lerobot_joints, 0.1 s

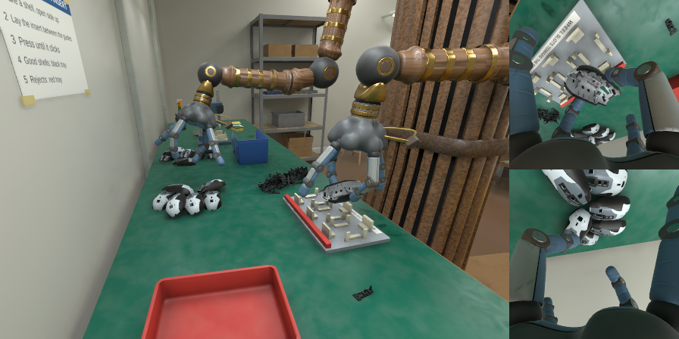R joints 13 4 -11 91 16 -74 -49, 674 -188 157, 36 25 -90, 61 66 43, 72, tips 0 -46 179, 140 0 163, 0 46 179, -146 0 157. L joints -9 -35 -7 124 -2 -82 -71, 294 148 138, 11 -6 -99, -8 99 -7, 55, tips 0 38 178, 116 0 177, 0 -37 178, -116 0 177. Torso joints 628. Camera 651 644 401, -23 -91 -35, -97 25 -1
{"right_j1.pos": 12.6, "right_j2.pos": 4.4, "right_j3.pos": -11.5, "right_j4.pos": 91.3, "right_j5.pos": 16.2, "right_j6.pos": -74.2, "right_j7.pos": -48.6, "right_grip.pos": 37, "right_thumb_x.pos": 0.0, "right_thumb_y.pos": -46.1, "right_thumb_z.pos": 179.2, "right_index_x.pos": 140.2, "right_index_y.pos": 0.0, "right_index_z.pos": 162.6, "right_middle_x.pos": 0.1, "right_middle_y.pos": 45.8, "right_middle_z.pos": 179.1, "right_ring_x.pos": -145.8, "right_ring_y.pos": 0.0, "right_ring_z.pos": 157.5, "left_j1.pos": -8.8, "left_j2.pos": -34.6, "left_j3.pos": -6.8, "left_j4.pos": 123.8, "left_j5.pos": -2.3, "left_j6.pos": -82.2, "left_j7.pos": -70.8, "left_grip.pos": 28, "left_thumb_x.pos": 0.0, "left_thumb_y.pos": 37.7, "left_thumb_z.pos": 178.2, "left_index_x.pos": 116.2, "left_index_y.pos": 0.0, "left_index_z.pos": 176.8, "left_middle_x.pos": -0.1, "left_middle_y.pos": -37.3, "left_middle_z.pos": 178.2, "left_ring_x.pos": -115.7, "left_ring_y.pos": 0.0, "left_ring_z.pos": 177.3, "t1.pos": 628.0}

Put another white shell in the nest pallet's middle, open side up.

{"right_j1.pos": 11.2, "right_j2.pos": 3.2, "right_j3.pos": -12.9, "right_j4.pos": 90.1, "right_j5.pos": 8.8, "right_j6.pos": -67.1, "right_j7.pos": -49.5, "right_grip.pos": 37, "right_thumb_x.pos": 0.0, "right_thumb_y.pos": -45.7, "right_thumb_z.pos": 178.7, "right_index_x.pos": 145.7, "right_index_y.pos": 0.0, "right_index_z.pos": 157.0, "right_middle_x.pos": 0.1, "right_middle_y.pos": 45.8, "right_middle_z.pos": 179.2, "right_ring_x.pos": -146.4, "right_ring_y.pos": 0.0, "right_ring_z.pos": 157.9, "left_j1.pos": -11.2, "left_j2.pos": -37.8, "left_j3.pos": -7.2, "left_j4.pos": 120.4, "left_j5.pos": -7.1, "left_j6.pos": -72.9, "left_j7.pos": -71.2, "left_grip.pos": 21, "left_thumb_x.pos": 0.0, "left_thumb_y.pos": 30.8, "left_thumb_z.pos": 175.4, "left_index_x.pos": 116.2, "left_index_y.pos": 0.0, "left_index_z.pos": 176.8, "left_middle_x.pos": 0.0, "left_middle_y.pos": -26.8, "left_middle_z.pos": 174.3, "left_ring_x.pos": -116.3, "left_ring_y.pos": 0.0, "left_ring_z.pos": 176.9, "t1.pos": 628.0}
